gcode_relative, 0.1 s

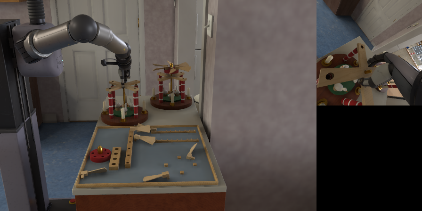R 394 37 165, 1 0 -100, 1 100 0, 42, tips 13 11 104, 19 65 105, 6 65 105, -8 36 47. Base. Camera 503 -1403 598, 3 94 -35, 100 -4 -1

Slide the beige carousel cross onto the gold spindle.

G91 G1 X-0.3 Y0.2 Z-3.2 A0.0 B0.0 C0.0 S26.4
